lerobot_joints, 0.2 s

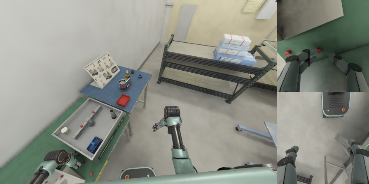R joints -3 -6 109 -6 -106 -92, 396 -213 954, 0 0 -100, 0 100 0, 126, tips 0 -75 146, 12 74 147, -12 74 147. L joints -28 36 92 41 -60 -144, 260 417 811, 6 -9 -99, 80 60 0, 30, tips 0 24 145, 12 -23 147, -12 -23 146. Torso joints 900. Base. Camera 131 -4 1661, 68 -5 -74, -7 -100 0
{"right_j1.pos": -2.9, "right_j2.pos": -5.5, "right_j3.pos": 109.1, "right_j4.pos": -5.8, "right_j5.pos": -106.2, "right_j6.pos": -91.9, "right_grip.pos": 100, "right_thumb_x.pos": 0.0, "right_thumb_y.pos": -74.9, "right_thumb_z.pos": 145.6, "right_index_x.pos": 11.5, "right_index_y.pos": 73.6, "right_index_z.pos": 146.7, "right_middle_x.pos": -11.5, "right_middle_y.pos": 73.6, "right_middle_z.pos": 146.7, "left_j1.pos": -28.5, "left_j2.pos": 36.1, "left_j3.pos": 92.3, "left_j4.pos": 41.0, "left_j5.pos": -59.7, "left_j6.pos": -144.2, "left_grip.pos": 24, "left_thumb_x.pos": 0.0, "left_thumb_y.pos": 24.4, "left_thumb_z.pos": 145.2, "left_index_x.pos": 11.5, "left_index_y.pos": -22.5, "left_index_z.pos": 146.6, "left_middle_x.pos": -11.5, "left_middle_y.pos": -22.6, "left_middle_z.pos": 146.4, "t1.pos": 900.5, "forward.pos": 0.0, "left.pos": 0.0, "turn_left.pos": 0.0}

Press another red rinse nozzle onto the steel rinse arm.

{"right_j1.pos": -2.9, "right_j2.pos": -5.5, "right_j3.pos": 109.1, "right_j4.pos": -5.7, "right_j5.pos": -106.2, "right_j6.pos": -91.9, "right_grip.pos": 100, "right_thumb_x.pos": 0.0, "right_thumb_y.pos": -74.9, "right_thumb_z.pos": 145.6, "right_index_x.pos": 11.5, "right_index_y.pos": 73.6, "right_index_z.pos": 146.8, "right_middle_x.pos": -11.5, "right_middle_y.pos": 73.6, "right_middle_z.pos": 146.8, "left_j1.pos": -28.6, "left_j2.pos": 36.0, "left_j3.pos": 92.4, "left_j4.pos": 40.8, "left_j5.pos": -59.6, "left_j6.pos": -144.0, "left_grip.pos": 23, "left_thumb_x.pos": 0.0, "left_thumb_y.pos": 23.8, "left_thumb_z.pos": 145.2, "left_index_x.pos": 11.5, "left_index_y.pos": -22.4, "left_index_z.pos": 146.7, "left_middle_x.pos": -11.5, "left_middle_y.pos": -22.4, "left_middle_z.pos": 146.3, "t1.pos": 900.4, "forward.pos": 0.0, "left.pos": 0.2, "turn_left.pos": 0.0}
